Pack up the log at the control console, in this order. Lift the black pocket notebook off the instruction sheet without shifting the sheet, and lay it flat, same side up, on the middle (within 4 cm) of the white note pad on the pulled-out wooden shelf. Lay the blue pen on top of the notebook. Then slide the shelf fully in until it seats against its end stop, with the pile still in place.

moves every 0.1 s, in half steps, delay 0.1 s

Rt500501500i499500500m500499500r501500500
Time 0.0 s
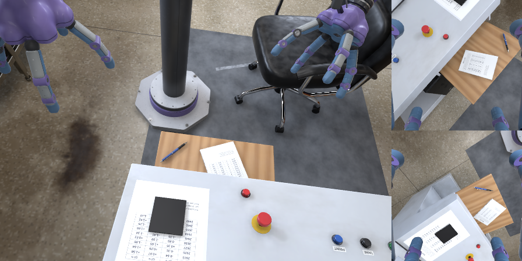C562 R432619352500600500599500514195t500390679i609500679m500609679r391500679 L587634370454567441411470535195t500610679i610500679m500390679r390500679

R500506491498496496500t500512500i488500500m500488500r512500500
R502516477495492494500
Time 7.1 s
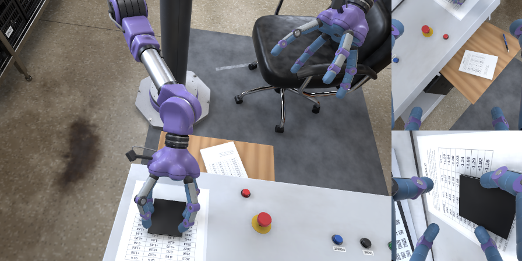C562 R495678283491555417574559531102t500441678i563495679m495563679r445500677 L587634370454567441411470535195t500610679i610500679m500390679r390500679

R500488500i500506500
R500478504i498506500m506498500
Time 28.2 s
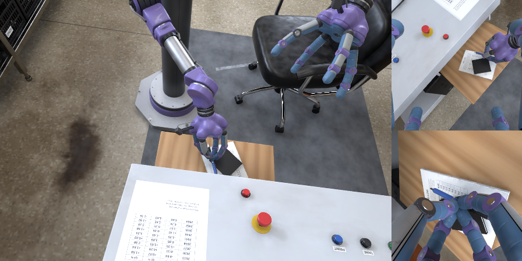C562 R535734351524583449545537581000t500491678i517499679m500511679r487501679 L587634370454567441411470535195t500610679i610500679m500390679r390500679

R530498499496466500500
R530500499497466499500
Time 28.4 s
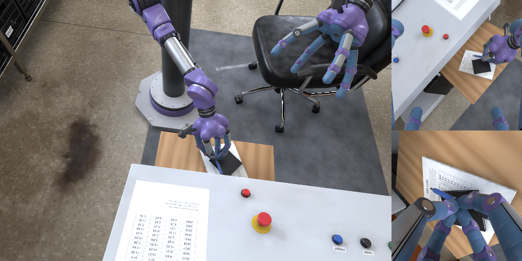C562 R539734351529582451534539586000t500491678i517499679m500511679r487501679 L587634370454567441411470535195t500610679i610500679m500390679r390500679

R529500500497468499500
R524502500498470501500
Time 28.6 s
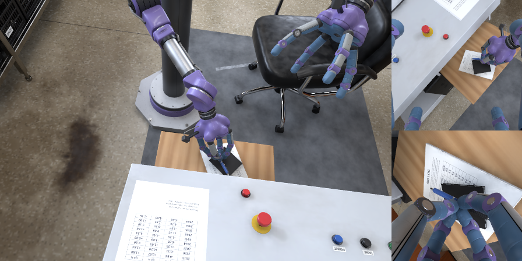C562 R542734351535581454523540589000t500491678i517499679m500511679r487501679 L587634370454567441411470535195t500610679i610500679m500390679r390500679

R518504500498476501500
R515504499497482499500r504501498
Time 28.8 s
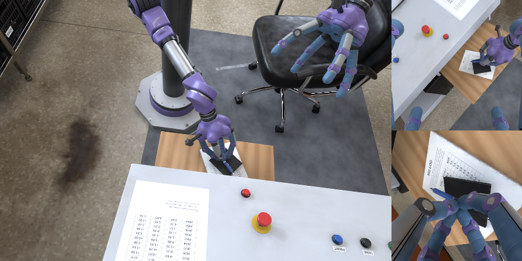C562 R545735351539581457514541590000t500491678i517499679m500511679r487501679 L587634370454567441411470535195t500610679i610500679m500390679r390500679

R514510502497488499500
R515516499
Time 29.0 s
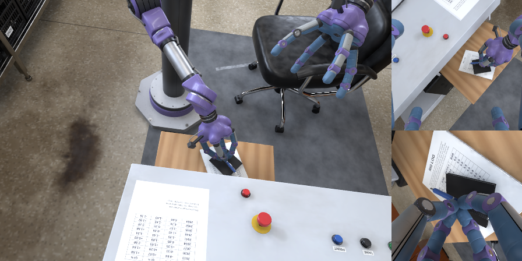C562 R547735351542581459508542590000t500491678i517499679m500511679r487501679 L587634370454567441411470535195t500610679i610500679m500390679r390500679

R513520500499500498500
R512518501499502498500
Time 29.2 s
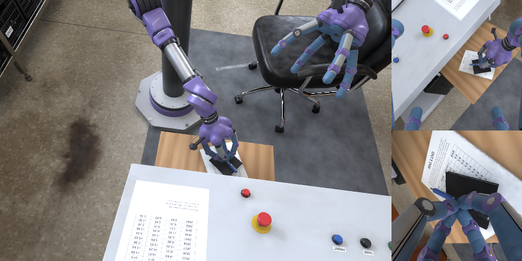C562 R548737351543581459507542590000t500491678i517499679m500511679r487501679 L587634370454567441411470535195t500610679i610500679m500390679r390500679

R505514502
hold
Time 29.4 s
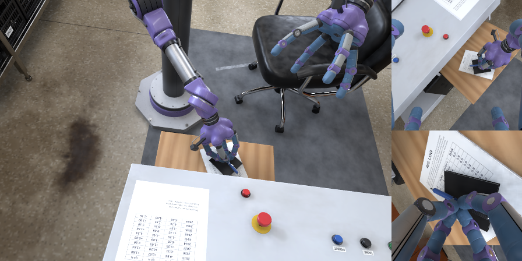C562 R549739351543580458508542590000t500491678i517499679m500511679r487501679 L587634370454567441411470535195t500610679i610500679m500390679r390500679

hold
hold
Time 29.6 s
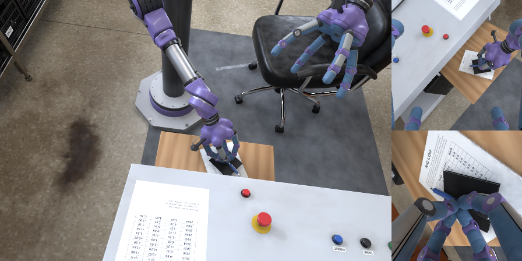C562 R549739351543580458508542590000t500491678i517499679m500511679r487501679 L587634370454567441411470535195t500610679i610500679m500390679r390500679

hold
R500498500t500501499m501496498r503501498
Rt500495500i500501499m501502499r498501499
R500498500t500486501i508501500m501513500r487501500
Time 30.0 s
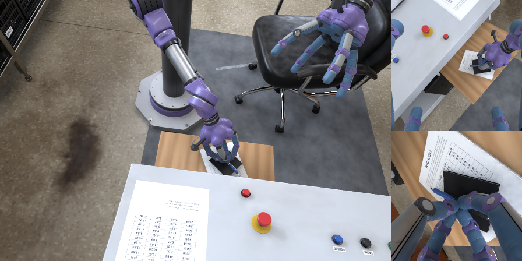C562 R549739351543580458508542590000t500491678i517499679m500511679r487501679 L587634370454567441411470535195t500610679i610500679m500390679r390500679

R500498500t500482501i513501500m501521501r481501500
R500496500t500482501i513501501m500518501r483500501
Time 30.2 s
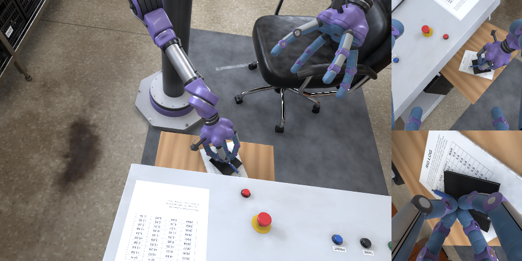C562 R549739351543580458508542590009t500485678i518499678m501514678r484502678 L587634370454567441411470535195t500610679i610500679m500390679r390500679

R498494501
R494484505t500495500r497499501
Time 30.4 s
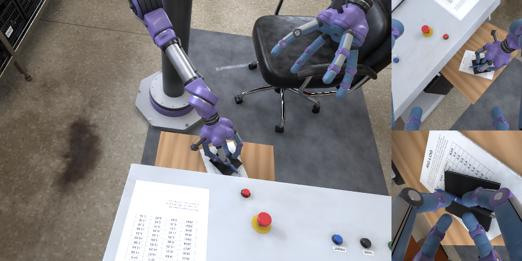C562 R549739351543580458508542590036t500473679i527500678m501528679r471502679 L587634370454567441411470535195t500610679i610500679m500390679r390500679

R487476510500502500500t500499500m500501500r500499500
R478478519497506499500m499500500
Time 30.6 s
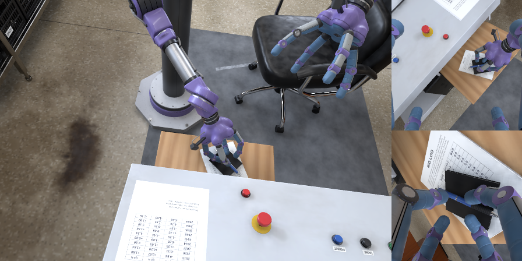C562 R549737352543580458508542590044t500468679i531500679m501531679r467502679 L587634370454567441411470535195t500610679i610500679m500390679r390500679

R466488532496508497500t500501500
R449498546496512495500r501499500
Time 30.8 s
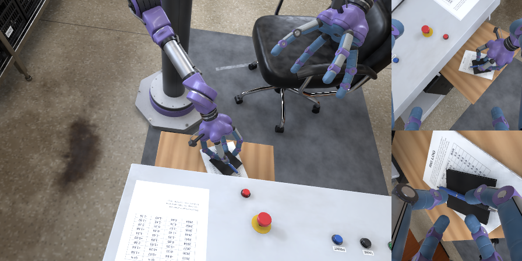C562 R547735353542580457510543590044t500468679i531500679m501532679r468501679 L587634370454567441411470535195t500610679i610500679m500390679r390500679

R434504556493516494500m500499500
R424508565490518494500m500499500r501499500
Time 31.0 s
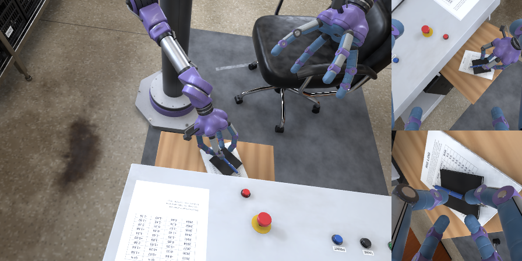C562 R542734358542579454514544589043t500469679i531500679m500532679r468501679 L587634370454567441411470535195t500610679i610500679m500390679r390500679

R421508566490520494500
R420508569490520494500
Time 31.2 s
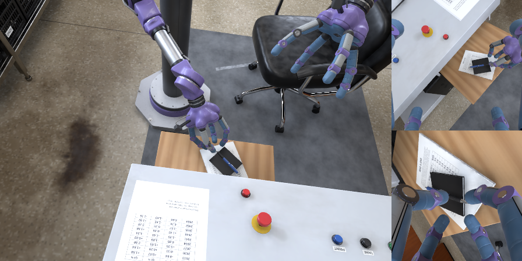C562 R534734364540576449521546586043t500469679i531500679m500531679r468500679 L587634370454567441411470535195t500610679i610500679m500390679r390500679

R420506569490520494500
R420506569491520495500
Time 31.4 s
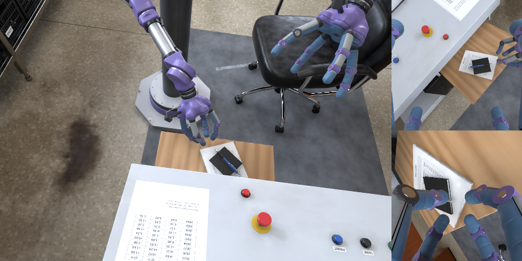C562 R525735371538574444528549583042t500469679i531500679m500531679r469500679 L587634370454567441411470535195t500610679i610500679m500390679r390500679

R423508566493520494500
R434516556493518494500
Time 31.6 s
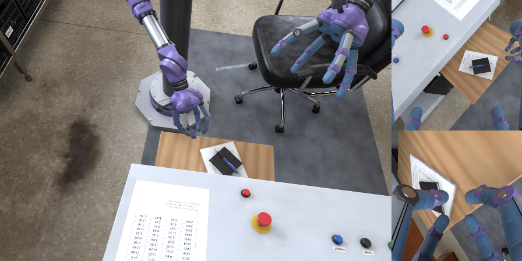C562 R516735378535571439535550579042t500469679i531500679m500531679r469500679 L587634370454567441411470535195t500610679i610500679m500390679r390500679

R448526545493516494500
R466538527494510496500
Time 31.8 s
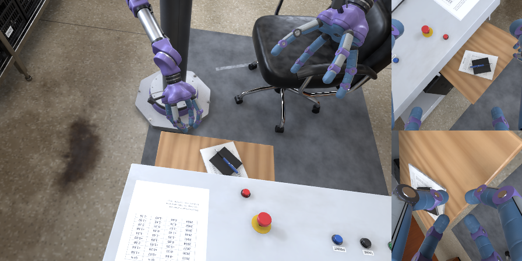C562 R509737385532569435541551575042t500469679i531500679m500531679r469500679 L587634370454567441411470535195t500610679i610500679m500390679r390500679

R481546516497504499500
R491546504
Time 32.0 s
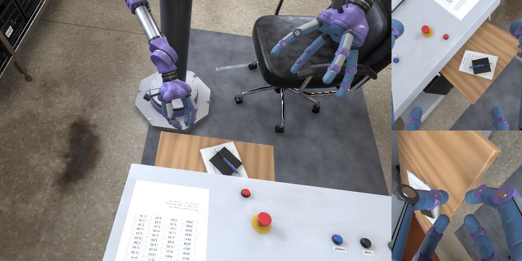C562 R505740388531567432545552572042t500469679i531500679m500531679r469500679 L587634370454567441411470535195t500610679i610500679m500390679r390500679

R498540501
R499524498
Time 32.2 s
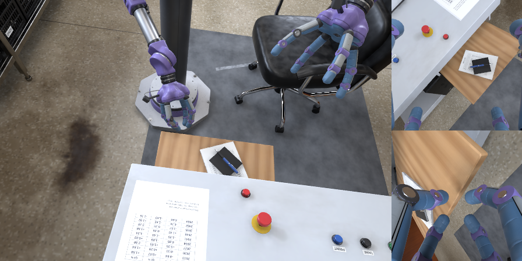C562 R504745388530567432545552572042t500469679i531500679m500531679r469500679 L587634370454567441411470535195t500610679i610500679m500390679r390500679

hold
hold
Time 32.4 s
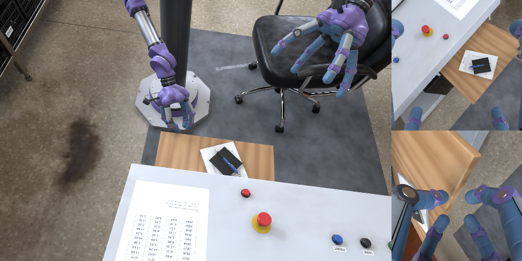C562 R504748388530567432545553572042t500469679i531500679m500531679r469500679 L587634370454567441411470535195t500610679i610500679m500390679r390500679

R501500502
R500500500
R499500489
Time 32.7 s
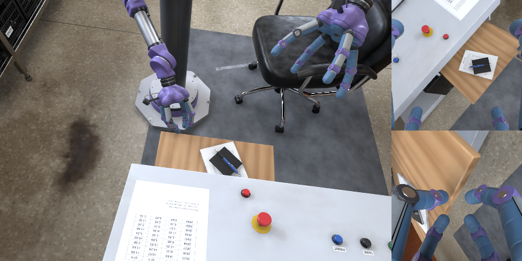C562 R504748388530567432545553572042t500469679i531500679m500531679r469500679 L587634370454567441411470535195t500610679i610500679m500390679r390500679

R498500477
R496500469
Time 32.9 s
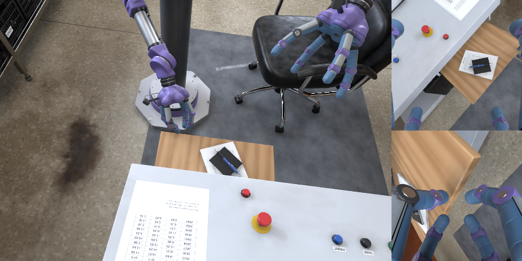C562 R504748387530567432545553572042t500469679i531500679m500531679r469500679 L587634370454567441411470535195t500610679i610500679m500390679r390500679

R495500462
R496498449
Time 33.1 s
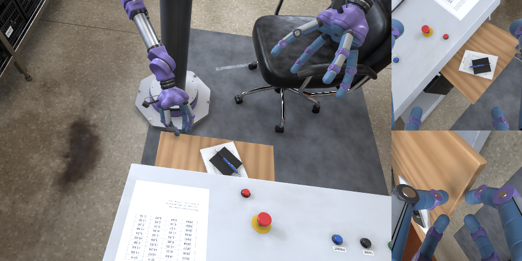C562 R503748384530567432545552572042t500469679i530502678m500531679r469500679 L587634370454567441411470535195t500610679i610500679m500390679r390500679

R496500436i501496501
R495498425i501495501
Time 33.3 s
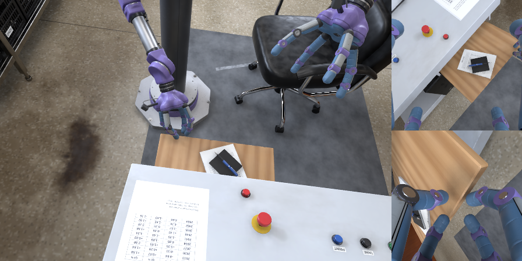C562 R503748380530567432545552572042t500469679i530504678m500531679r469500679 L587634370454567441411470535195t500610679i610500679m500390679r390500679

R493498419i501494501
R494498417i502494501
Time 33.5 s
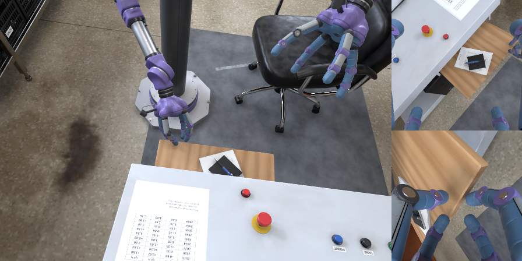C562 R502749373530567432545552572042t500469679i530503678m500531679r469500679 L587634370454567441411470535195t500610679i610500679m500390679r390500679

R493498421i502493501
R494496432
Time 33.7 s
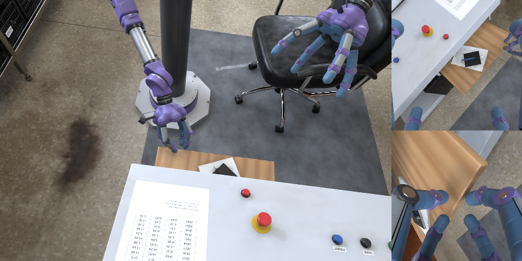C562 R501749364530567432545552572042t500469679i530502678m500531679r469500679 L587634370454567441411470535195t500610679i610500679m500390679r390500679

R494498445
R495498461i501494501
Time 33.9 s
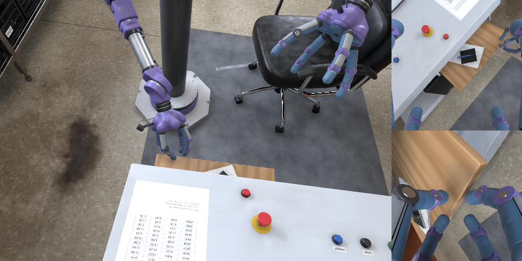C562 R501749357530567432545552572042t500469679i531501679m500531679r469500679 L587634370454567441411470535195t500610679i610500679m500390679r390500679

R497498470i501494501
R498498477i501494501
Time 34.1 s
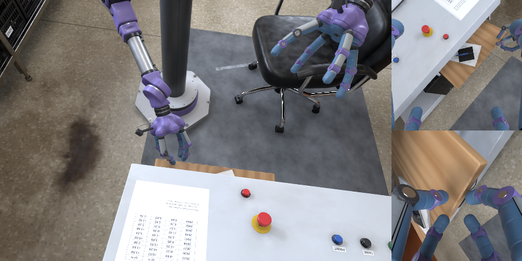C562 R500749353530567432545552572042t500469679i531501679m500531679r469500679 L587634370454567441411470535195t500610679i610500679m500390679r390500679

R498498477
R497500479
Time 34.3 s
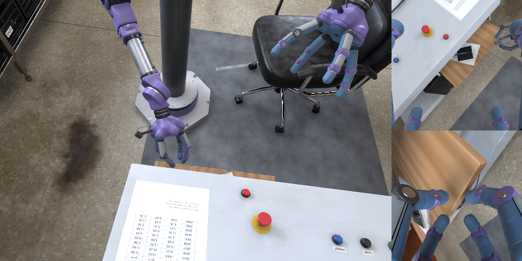C562 R500748351530567433545552572042t500469679i531501679m500531679r469500679 L587634370454567441411470535195t500610679i610500679m500390679r390500679

R497498479
R499498479i502494500
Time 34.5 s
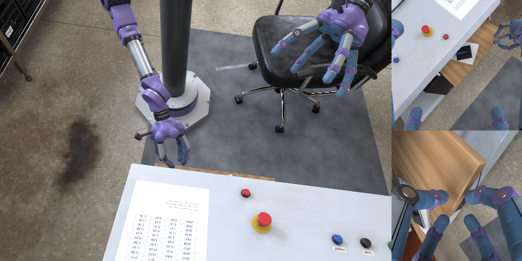C562 R500749349530567433545552572042t500469679i530500679m500531679r469500679 L587634370454567441411470535195t500610679i610500679m500390679r390500679

R499498480
R500498482i503491501
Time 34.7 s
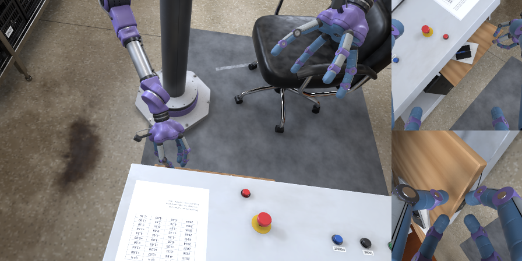C562 R499749347530568433546552572042t500469679i529502678m500531679r469500679 L587634370454567441411470535195t500610679i610500679m500390679r390500679

Ri504490502
Ri505488503
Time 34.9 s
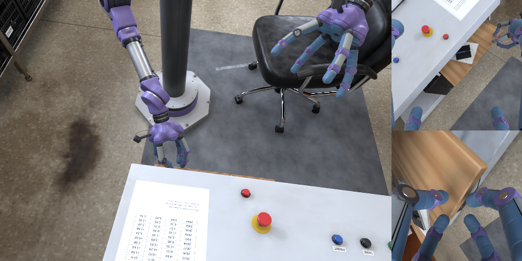C562 R499749347530568433546552573042t500469679i529504677m500531679r469500679 L587634370454567441411470535195t500610679i610500679m500390679r390500679

hold
R505496491t500494500i513487504m500507500r494500500
R506494513t500482500i528486503m500518500r482500500
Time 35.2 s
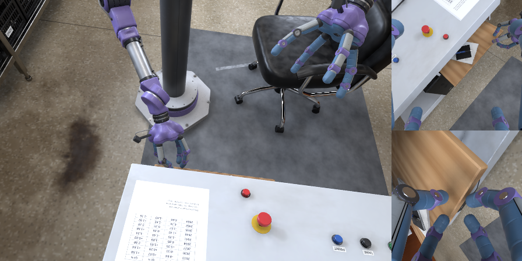C562 R499749347530568433546551573042t500469679i528504677m500531679r469500679 L587634370454567441411470535195t500610679i610500679m500390679r390500679

R506492537t500478500i538485502m500523500r478500500
R507486561i535488499
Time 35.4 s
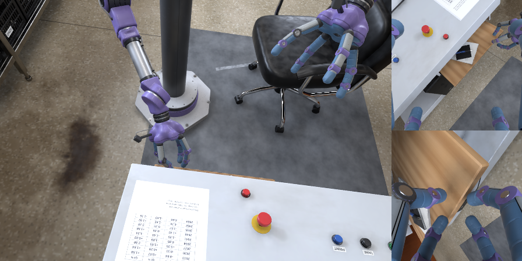C562 R500748347530568433546552572057t500461679i537501679m500538679r462500679 L587634370454567441411470535195t500610679i610500679m500390679r390500679

R508476574i511502499
R507464570i494509500
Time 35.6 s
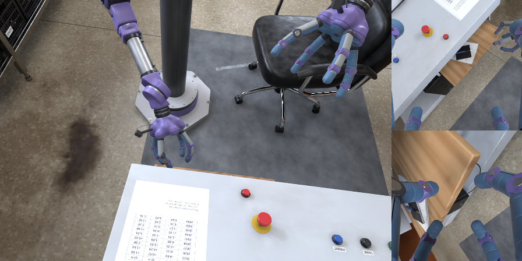C562 R500747353530567432545552572085t500447679i563490679m500552679r449500679 L587634370454567441411470535195t500610679i610500679m500390679r390500679

R508456563i489509500
R506458550i492505500
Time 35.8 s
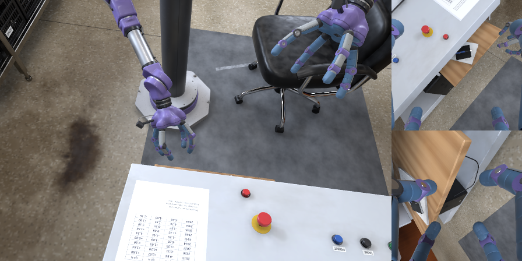C562 R501743361530567432545552572090t500445679i563495679m500555679r446500679 L587634370454567441411470535195t500610679i610500679m500390679r390500679

R504466540i496502500
R501482521
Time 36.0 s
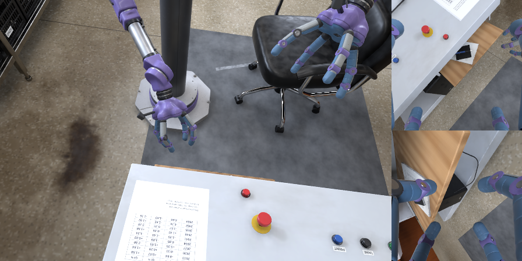C562 R502738367530567432545553572090t500445679i557499679m500555679r446500679 L587634370454567441411470535195t500610679i610500679m500390679r390500679

R501494506
hold
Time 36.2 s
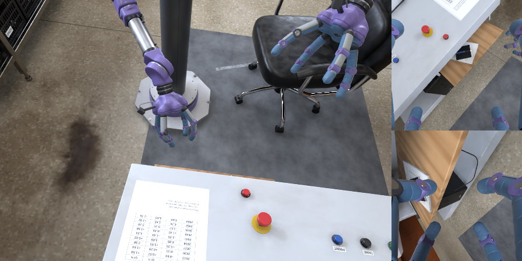C562 R502736369530567432545553572090t500445679i555500679m500555679r446500679 L587634370454567441411470535195t500610679i610500679m500390679r390500679

R500500500
hold
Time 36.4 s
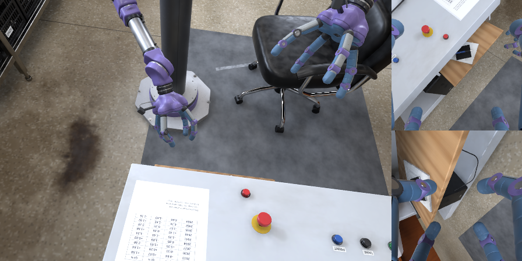C562 R502736369530567432545553572090t500445679i555500679m500555679r446500679 L587634370454567441411470535195t500610679i610500679m500390679r390500679

hold
hold
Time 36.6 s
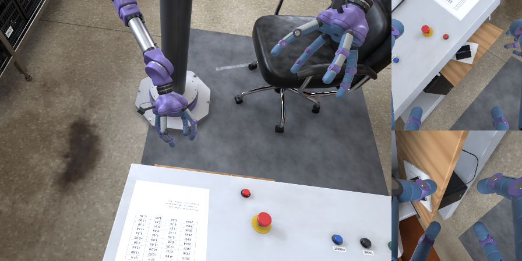C562 R502736369530567432545553572090t500445679i555500679m500555679r446500679 L587634370454567441411470535195t500610679i610500679m500390679r390500679

hold
hold
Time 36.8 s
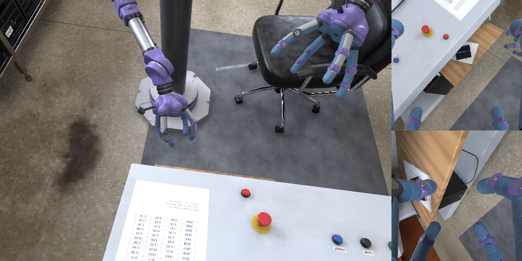C562 R502736369530567432545552572090t500445679i555500679m500555679r446500679 L587634370454567441411470535195t500610679i610500679m500390679r390500679

hold
hold
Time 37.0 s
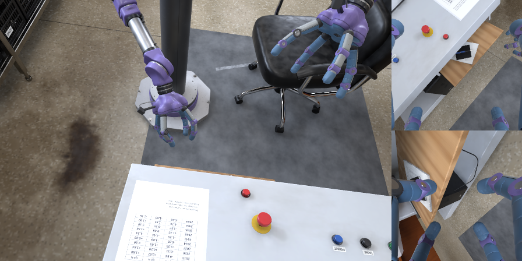C562 R502736369530567432545552572090t500445679i555500679m500555679r446500679 L587634370454567441411470535195t500610679i610500679m500390679r390500679

done
